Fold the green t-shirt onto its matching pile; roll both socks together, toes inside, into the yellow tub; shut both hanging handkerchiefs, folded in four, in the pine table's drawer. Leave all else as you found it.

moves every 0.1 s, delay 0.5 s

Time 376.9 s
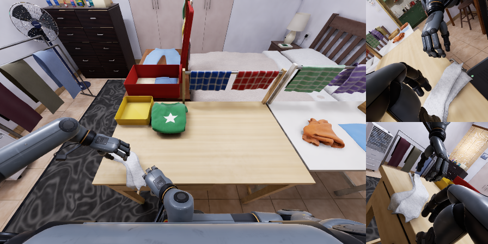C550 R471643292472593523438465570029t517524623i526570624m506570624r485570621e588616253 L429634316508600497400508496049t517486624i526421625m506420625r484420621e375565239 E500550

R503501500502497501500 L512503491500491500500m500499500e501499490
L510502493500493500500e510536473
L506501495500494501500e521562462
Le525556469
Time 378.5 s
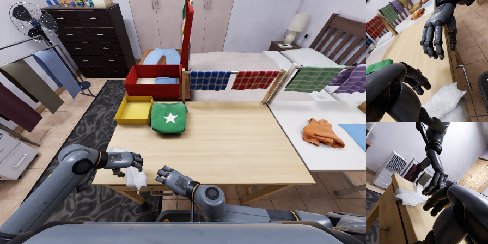C550 R484644292458587526427450546060t517508623i527585624m506585624r484585621e608602249 L445639302504600496409502459055t517489624i527417625m506417625r484417621e395595212 E500550

Le528518503
Le529516504
Le530515505
L500500501e530513506
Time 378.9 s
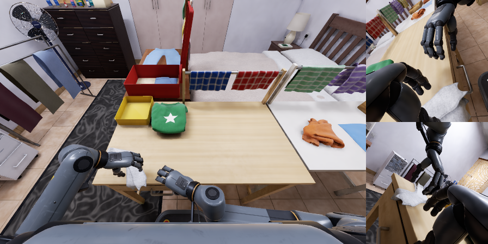C550 R484644292458587526427450546060t517508623i527585624m506585624r484585621e608602249 L445639302504600496409502459055t517489624i527417625m506417625r484417621e407605211 E500550

Le530512507
L500500500500500501500e530511508
Le530510509
Lt500501500m500499500e529508510
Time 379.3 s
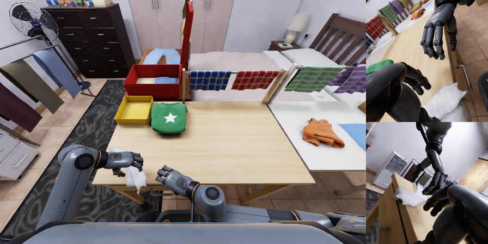C550 R484643292458587526427450546060t517508623i527585624m506585624r484585621e608602249 L445639302504600496409502459055t517489624i527417625m506417625r484417621e419612212 E500550

L501500499500496501500i500499500e525503503
L503500498499490501500e534501500
L503500498499491501500e533500502
L502500499
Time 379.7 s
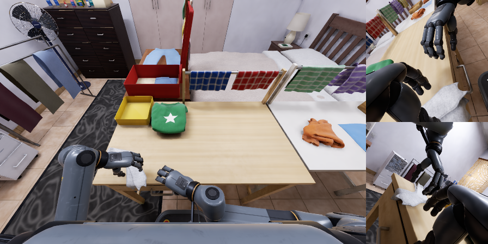C550 R484644292458587526427450546060t517508623i527585624m506585624r484585621e608602249 L445639302504600496409502459055t517489624i527417625m506417625r484417621e433618215 E500550

hold
hold
hold
L500504500501500501500
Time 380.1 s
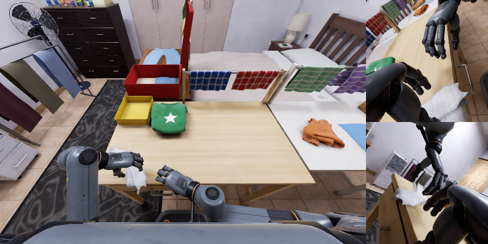C550 R484644292458587526427450546060t517508623i527585624m506585624r484585621e608602249 L445639302503600496412501453057t517490624i527417625m506416625r484417621e447620217 E500550

L500508500502500501500e493497490
L500511499502500501500i500501500m500501500e486496485
L499513500503500502500i500499500m500501500r500501500e483495484
L499515500t500496500i500502500e482493484
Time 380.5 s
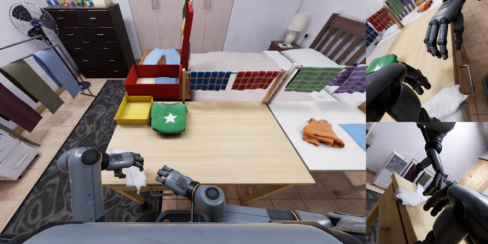C550 R484644292458587526427450546060t517508623i527585624m506585624r484585621e608602249 L446639301503600496413500450057t517490624i527417625m506416625r484417621e451620217 E500550

L500514500503500501500t500499500m500501500e483493485
L499512500503500501500t500496500m500502500e487493487
L499509499503500501500t500501500m500501500e491495490
L500505500e495497494
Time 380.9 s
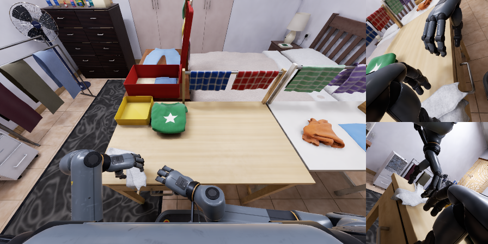C550 R484643292458587526427450546060t517508623i527585624m506585624r484585621e608602249 L446642302501600498413500450057t517490624i527417625m506417625r484417621e447618213 E500550

hold
hold
Lt500498500i500502500m500502500r500502500
Lt500495500i500503500r501507500e496499499
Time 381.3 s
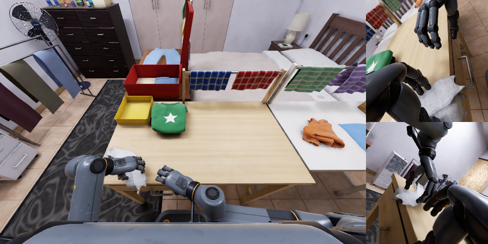C550 R484643292458587526427450546060t517508623i527585624m506585624r484585621e608602249 L445648302499600502413500450053t517488624i527418625m506418625r484418621e440616207 E500550

Lt500498500i500502500m500502500r500502500e491498498
Lt500496500i500503500m500502500r500505500e489497498
Lt501486498i499509499m500505499r500505500e490497498
Lt500497500i500502500m500501500r500502500
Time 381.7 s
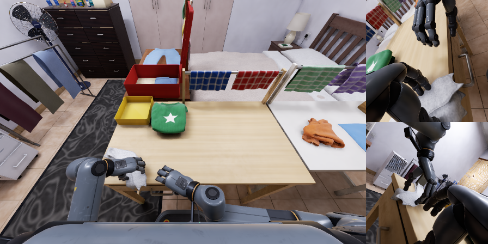C550 R484643292458587526427450546060t517508623i527585624m506585624r484585621e608602249 L445650302498600503413500450053t517488624i527419625m506418625r484418621e439615206 E500550

Lt500503500r500498500
Li500496500m500499500
Lt500502500i500499500m500502500r500500499
Li500501500r500501500e492497498
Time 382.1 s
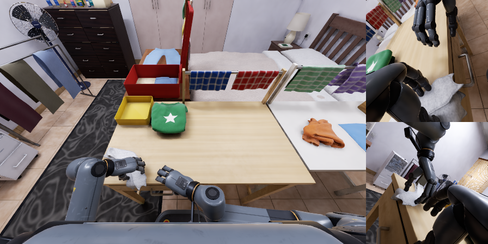C550 R484643292458587526427450546060t517508623i527585624m506585624r484585621e608602249 L445649302498600503413500450046t517484624i526422625m506421625r485423621e436614205 E500550

Lt500496500i500504500m500504500r500503500
Lt501491499i500504500m500502500r500505500
Lt500498500i500502500m500502500r500502500
Lt500493499i500504499m500503499r500504500
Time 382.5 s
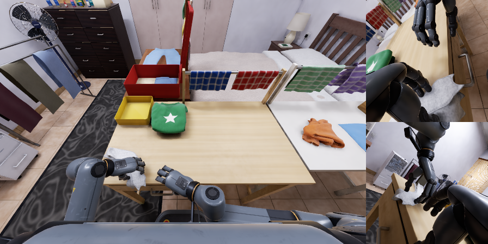C550 R484643292458587526427450546060t517508623i527585624m506585624r484585621e608602249 L445650302498600503413500450044t517483624i526423625m506422624r485423621e434614205 E500550

Lt500502500i500501500m500501500r500499500
Lr500499500
L500498500
L500494500
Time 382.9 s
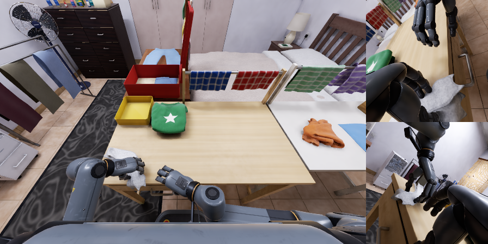C550 R484644292458587526427450546060t517508623i527585624m506585624r484585621e608602249 L445650302498600503413500450035t517478623i526426625m506426624r485427621e432613205 E500550

L500491500t500502500i500498500m500499500r500499500
L500491500i500499500
L499491501i500498500m500499500r500499500e512505505
L499491501i500499500m500499500r500499500e539512513
L500494500e543512514
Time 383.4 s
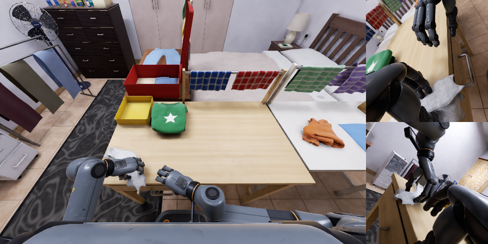C550 R484644292458587526427450546060t517508623i527585624m506585624r484585621e608602249 L445649302498600503413500450035t517479623i526428625m506427624r485427621e432613205 E500550

L501497499e523506508
Le506501503
hold
hold
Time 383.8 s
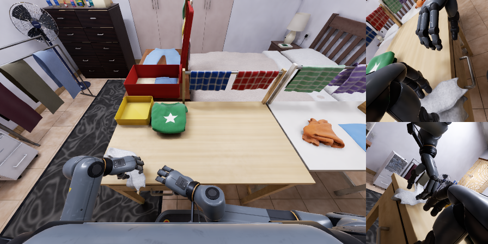C550 R484644292458587526427450546060t517508623i527585624m506585624r484585621e608602249 L445646302498600504413500450038t517480623i526426625m506426624r485426621e434614206 E500550

hold
R500500500 L500504500
L500507500e492498496
L500509500e488497494
